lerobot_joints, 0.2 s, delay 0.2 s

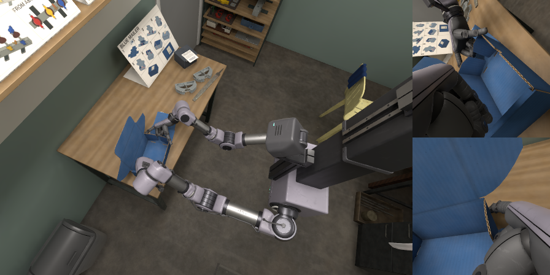R joints 54 -8 74 30 -90 44, 700 -47 878, -12 80 -58, 96 -5 -27, 96, tips 26 -31 114, 29 135 106, 5 40 64, -11 38 58, -27 36 54. L joints 68 -6 71 27 -109 -73, 697 148 945, 41 12 -90, -10 99 8, 0, tips 22 -45 81, 20 -48 125, 5 -44 74, -11 -40 66, -27 -38 59. Torso joints 218. Base. Camera 429 355 1940, 3 -43 -90, -96 -27 10
{"right_j1.pos": 54.3, "right_j2.pos": -8.3, "right_j3.pos": 74.5, "right_j4.pos": 29.7, "right_j5.pos": -89.6, "right_j6.pos": 43.8, "right_grip.pos": 100, "right_thumb_x.pos": 26.2, "right_thumb_y.pos": -31.2, "right_thumb_z.pos": 114.1, "right_index_x.pos": 29.2, "right_index_y.pos": 134.7, "right_index_z.pos": 105.7, "right_middle_x.pos": 5.0, "right_middle_y.pos": 40.3, "right_middle_z.pos": 63.5, "right_ring_x.pos": -11.3, "right_ring_y.pos": 37.8, "right_ring_z.pos": 58.1, "right_little_x.pos": -26.9, "right_little_y.pos": 36.3, "right_little_z.pos": 54.0, "left_j1.pos": 68.4, "left_j2.pos": -5.6, "left_j3.pos": 70.8, "left_j4.pos": 27.4, "left_j5.pos": -108.5, "left_j6.pos": -72.7, "left_grip.pos": 0, "left_thumb_x.pos": 21.5, "left_thumb_y.pos": -44.7, "left_thumb_z.pos": 80.7, "left_index_x.pos": 20.4, "left_index_y.pos": -47.6, "left_index_z.pos": 124.7, "left_middle_x.pos": 5.0, "left_middle_y.pos": -43.6, "left_middle_z.pos": 74.4, "left_ring_x.pos": -11.3, "left_ring_y.pos": -40.0, "left_ring_z.pos": 66.2, "left_little_x.pos": -27.1, "left_little_y.pos": -37.7, "left_little_z.pos": 59.5, "t1.pos": 218.4, "forward.pos": 0.0, "left.pos": 0.0, "turn_left.pos": 0.0}

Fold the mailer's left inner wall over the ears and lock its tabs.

{"right_j1.pos": 53.5, "right_j2.pos": -8.2, "right_j3.pos": 75.0, "right_j4.pos": 29.7, "right_j5.pos": -89.1, "right_j6.pos": 43.2, "right_grip.pos": 100, "right_thumb_x.pos": 20.0, "right_thumb_y.pos": -28.5, "right_thumb_z.pos": 115.9, "right_index_x.pos": 29.6, "right_index_y.pos": 134.8, "right_index_z.pos": 106.4, "right_middle_x.pos": 5.0, "right_middle_y.pos": 40.3, "right_middle_z.pos": 64.1, "right_ring_x.pos": -10.8, "right_ring_y.pos": 37.5, "right_ring_z.pos": 58.9, "right_little_x.pos": -27.1, "right_little_y.pos": 35.8, "right_little_z.pos": 54.5, "left_j1.pos": 66.6, "left_j2.pos": -7.3, "left_j3.pos": 71.8, "left_j4.pos": 22.8, "left_j5.pos": -108.2, "left_j6.pos": -73.4, "left_grip.pos": 0, "left_thumb_x.pos": 21.9, "left_thumb_y.pos": -44.8, "left_thumb_z.pos": 80.9, "left_index_x.pos": 20.7, "left_index_y.pos": -46.9, "left_index_z.pos": 124.8, "left_middle_x.pos": 5.0, "left_middle_y.pos": -43.6, "left_middle_z.pos": 74.2, "left_ring_x.pos": -11.2, "left_ring_y.pos": -39.6, "left_ring_z.pos": 66.4, "left_little_x.pos": -27.0, "left_little_y.pos": -37.8, "left_little_z.pos": 59.3, "t1.pos": 218.1, "forward.pos": 0.0, "left.pos": 0.2, "turn_left.pos": 0.0}
